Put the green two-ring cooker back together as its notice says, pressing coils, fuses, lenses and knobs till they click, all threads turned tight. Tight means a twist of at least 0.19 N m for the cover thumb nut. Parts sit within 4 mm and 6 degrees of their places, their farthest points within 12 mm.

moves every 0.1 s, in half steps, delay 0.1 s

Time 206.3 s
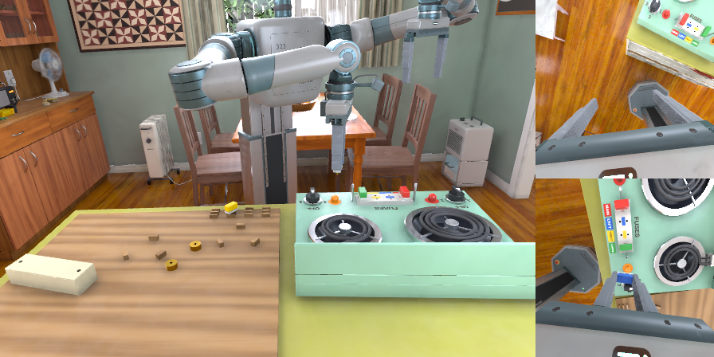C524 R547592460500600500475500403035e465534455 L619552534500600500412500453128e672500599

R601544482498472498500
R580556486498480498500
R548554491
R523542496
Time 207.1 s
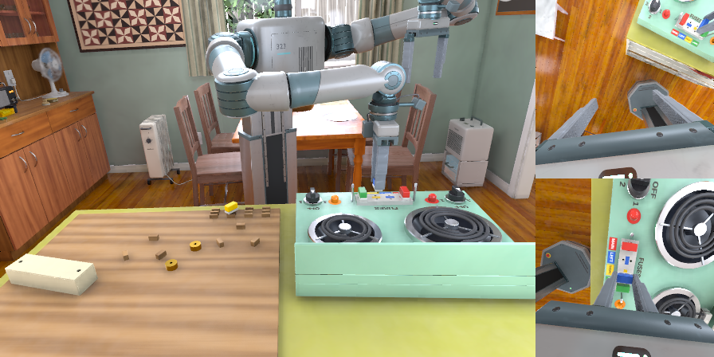C524 R566604457500600500492500400035e481540457 L619552535500600500412500453128e672500599

hold
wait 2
R494498501
hold
hold
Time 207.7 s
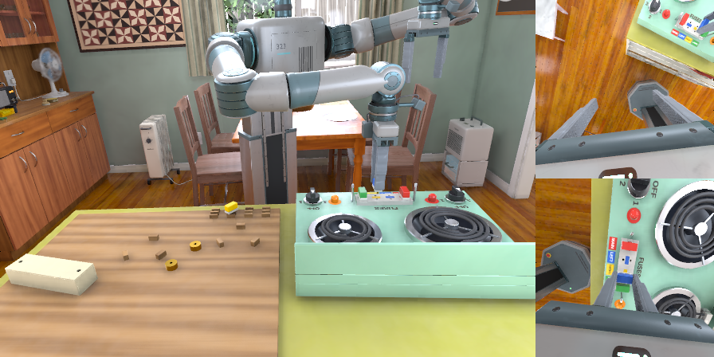C524 R566604457500600500492500400035e480540457 L619552535500600500412500453128e672500599

hold
hold
R498510502498502500500
R498520502
R498524502500502500500
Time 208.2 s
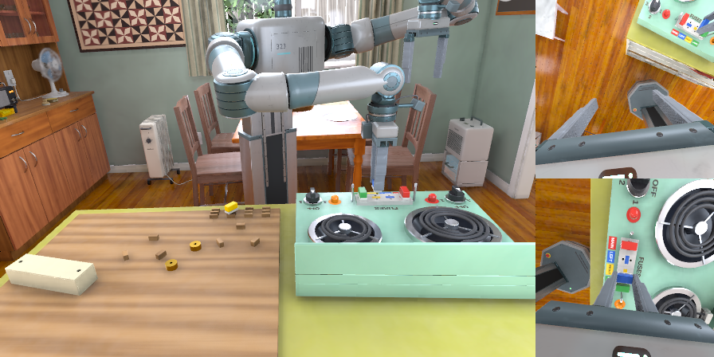C524 R566606457500600500492500400035e480541457 L619552535500600500412500453128e672500599

R498520500500502500500
R498516500
R498516502
R498520502
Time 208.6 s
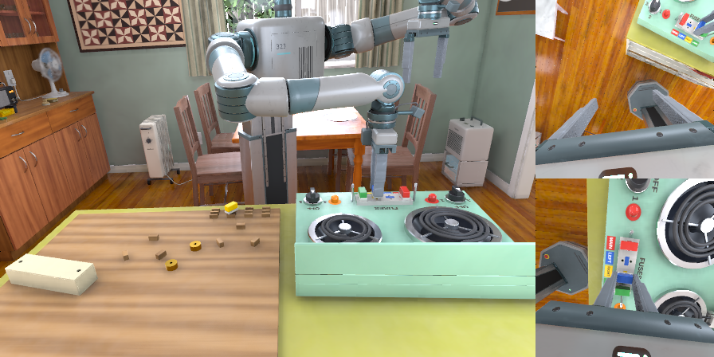C524 R566610457500600500491500400035e480543458 L619552535500600500412500453128e672500599

R498526502
R498532502
R498544502
R498546502
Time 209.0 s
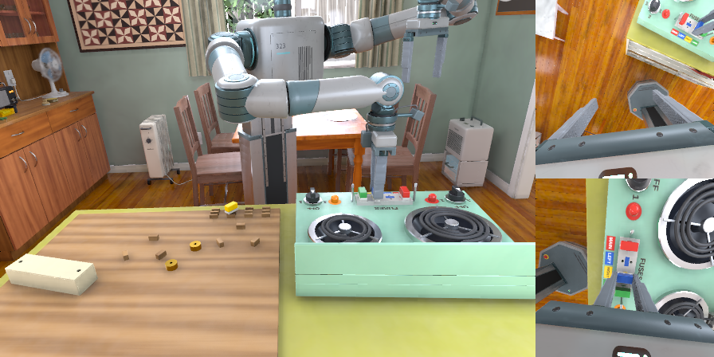C524 R566610457501600499491500400035e481543458 L619551535500600500412500453128e672500599

hold
hold
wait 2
R498542502
R498544502
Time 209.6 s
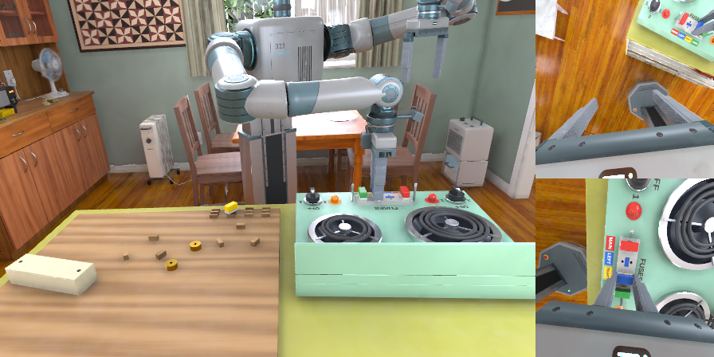C524 R566611457501600500491500400035e481544458 L619551535500600500412500453128e672501599

hold
hold
R498550502
R498556502
R498558502
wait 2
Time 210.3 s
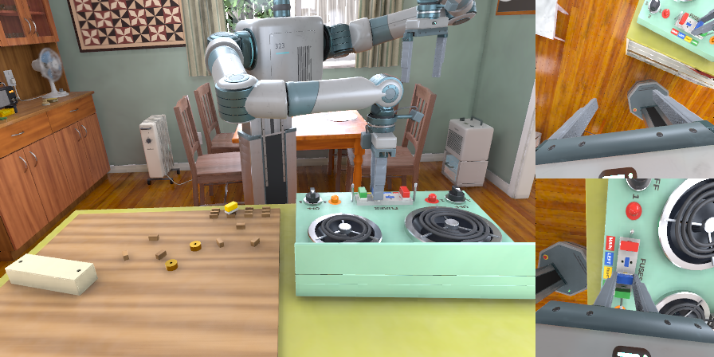C524 R566611457501600500491500400035e481544458 L619551535500600500412500453128e672501599

R498542502
R498526502
R498510502
R498496502
R498494502
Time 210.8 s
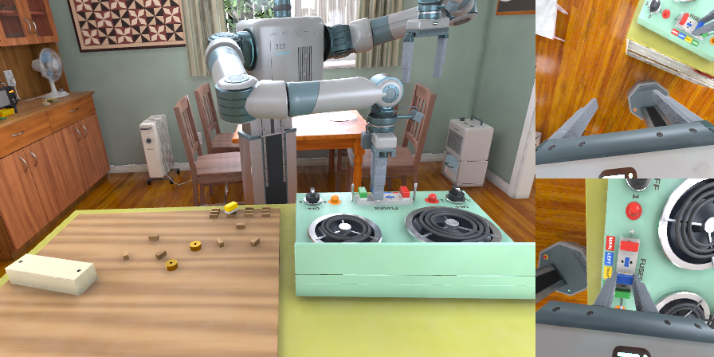C524 R566611457500600500491500400035e481544458 L619552534500600500412500453128e672501599

hold
hold
hold
hold
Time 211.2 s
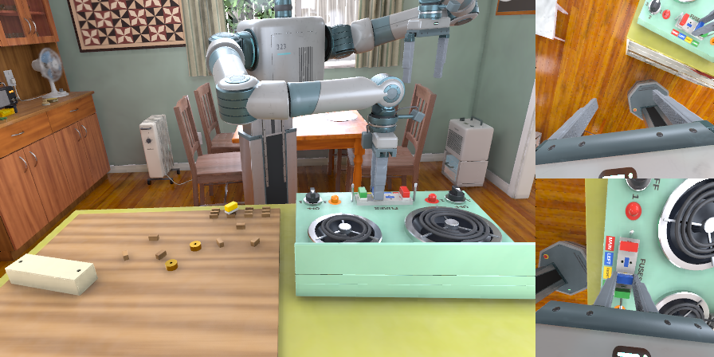C524 R566611456500600500491500400035e481543458 L619551535500600500412500453128e672500599

R498486502
R498478502
R504470501
R510474500
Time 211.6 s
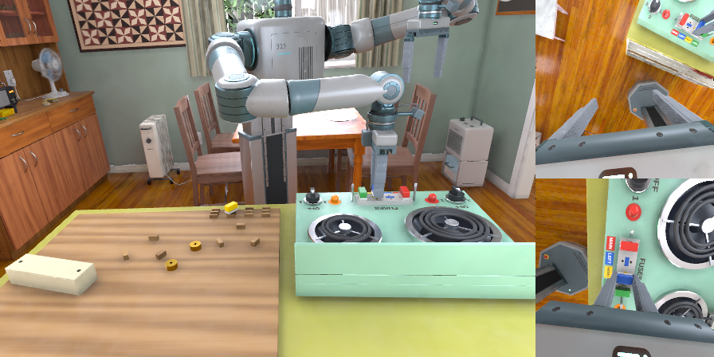C524 R566608457500600500491500400035e481542457 L619552535500600500412500453128e672500599

R525482498
R535490498
R539496499
R535500498
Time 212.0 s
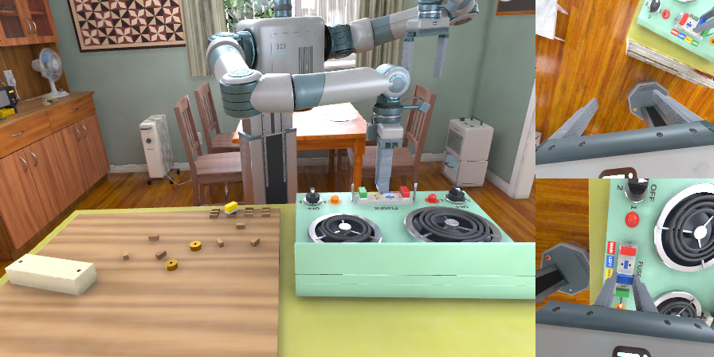C524 R571605456500600500491500400035e486540458 L619552535500600500412500453128e672500599

R522500500
hold
hold
hold
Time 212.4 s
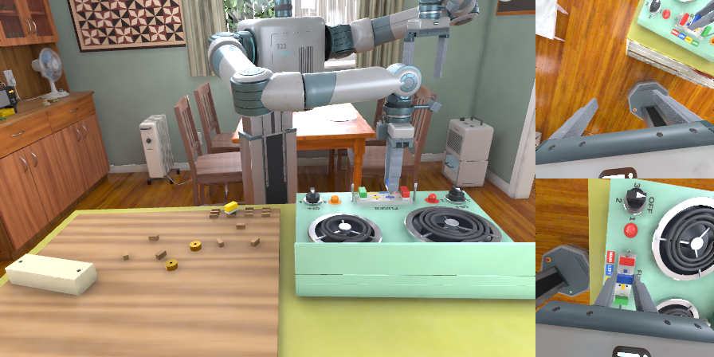C524 R575606456500600500491500400035e489540459 L619552535500600500412500453128e672500599

hold
R498508500
R498518500
R496522501500498500500
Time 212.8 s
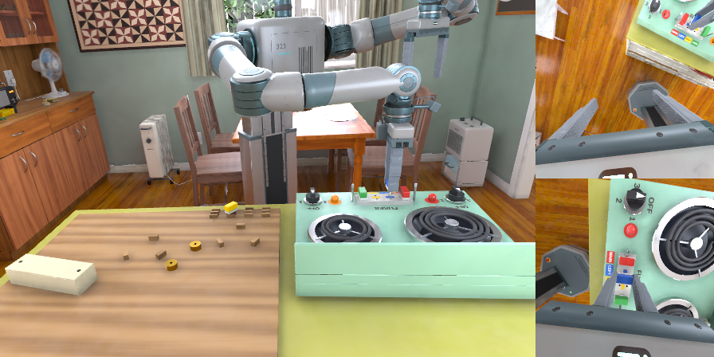C524 R575606456500600500491500400035e490541459 L619552535500600500412500453128e672500599

R496520501
R496516501
R496516501
R496524501
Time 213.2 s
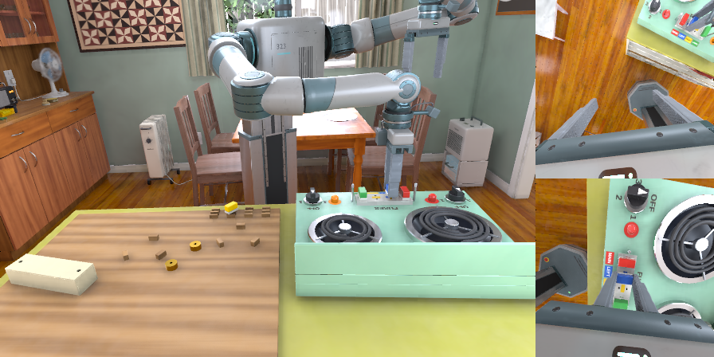C524 R575610456500600500492500400035e489542459 L619552535500600500412500453128e672500599

R496536501
R496544501
R496550501
R496548501
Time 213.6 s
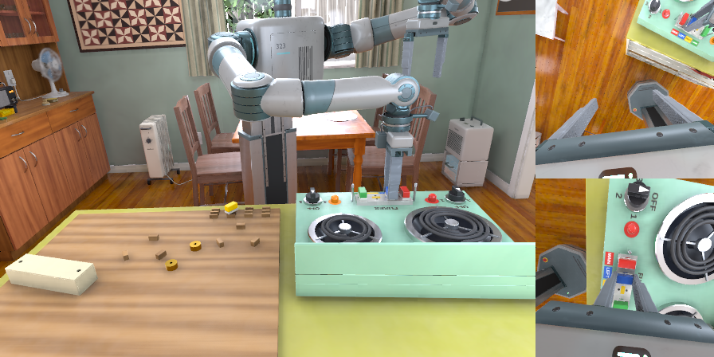C524 R575611456501600500492500400035e490543460 L619551535500600500412500453128e672500599

hold
hold
R496536501
R496522501
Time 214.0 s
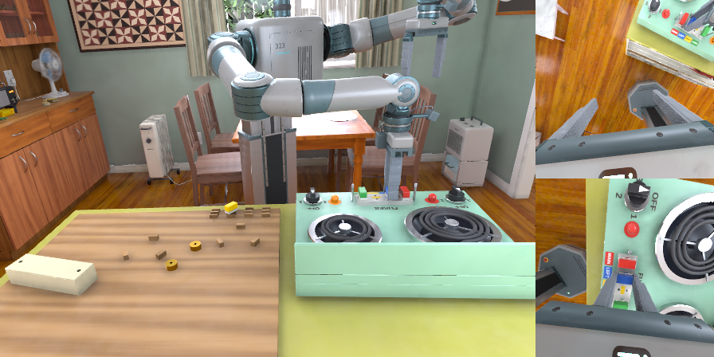C524 R575611456501600500492500400035e490544460 L619552535500600500412500453128e672501599

R496508501
R496496501
R496494501
hold
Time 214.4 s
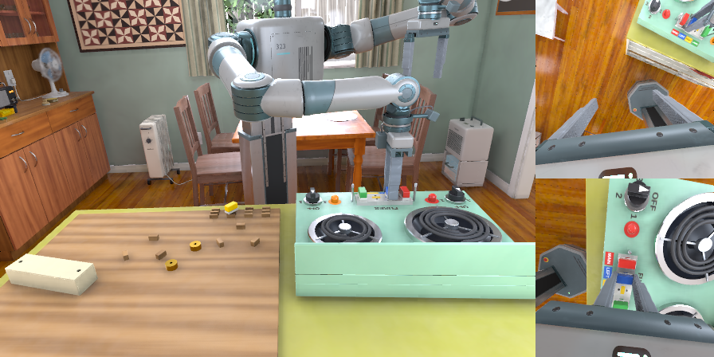C524 R575611456500600500492500400035e489543460 L620552534500600500412500453128e672500599

hold
hold
hold
R498498502
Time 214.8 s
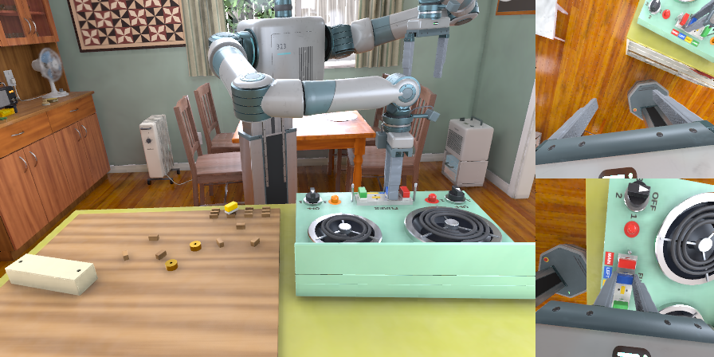C524 R575611456500600500492500400035e489543460 L619552535500600500412500453128e672500599

hold
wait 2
R496498501500500500514
hold
R496500501
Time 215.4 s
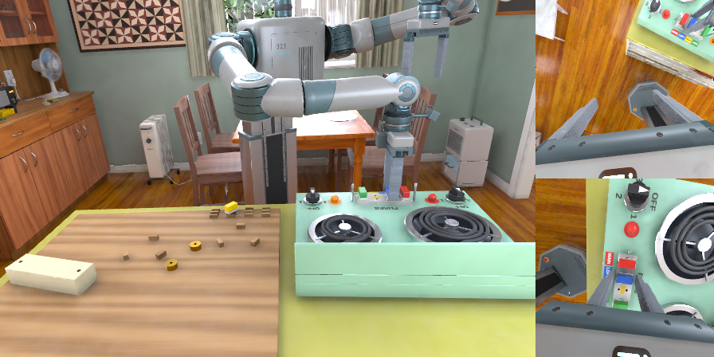C524 R575611456500600500492500400049e489543460 L619552535500600500412500453128e672500599

R498496502
R498492502
R496482501
R491472502500502500500
R471460505500504500500
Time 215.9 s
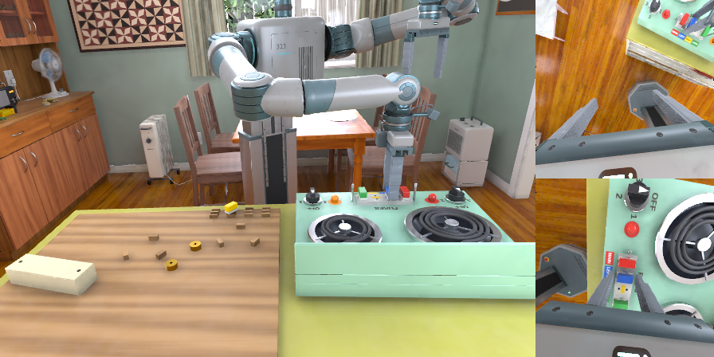C524 R575609456500600500492500400049e489542459 L619552535500600500412500453128e672500599

R446452508500508500500
R414454515500512498500
R385462517500516500500
R368474522500520500500
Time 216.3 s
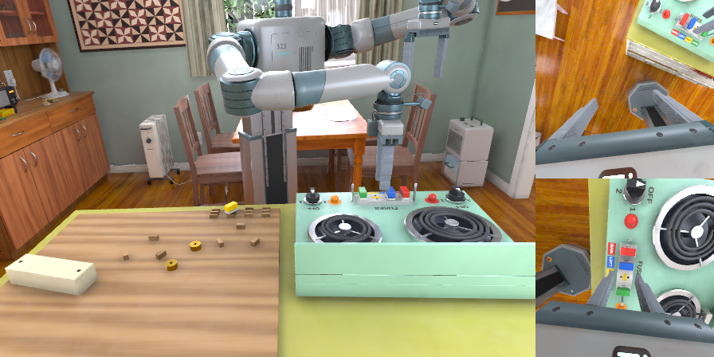C524 R565602457501600500486500401049e476539456 L620552535500600500412500453128e672500599

R361482523500524500500
R360490523502526500500
R360494523502528502500
R360496523502528502500
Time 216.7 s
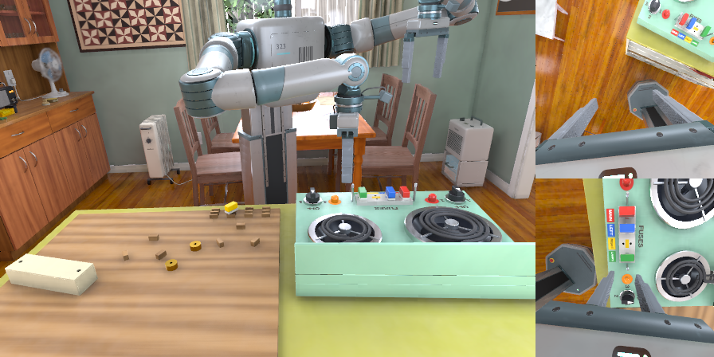C524 R541599461501600499472500404049e453538456 L619552535500600500412500453128e672500599

R359498525502530502500
R359500525502530500500
R360502523502530500500
R361502523502528500500
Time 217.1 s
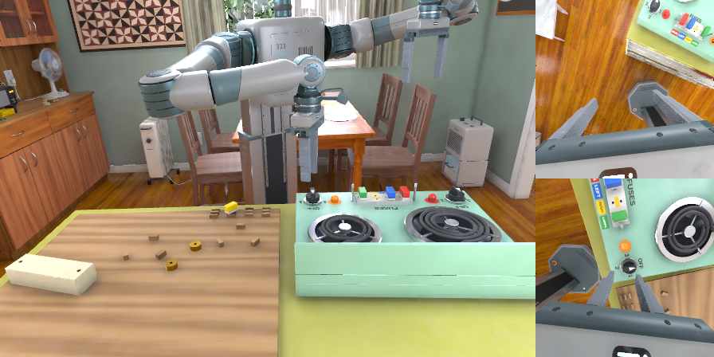C524 R517599464501600499456500410049e428538461 L619552534500600500412500453128e672500599

R361502523502528502500
R361506523502528502500
R363512524502526502500e370480576
R370524523502522502500e377482581
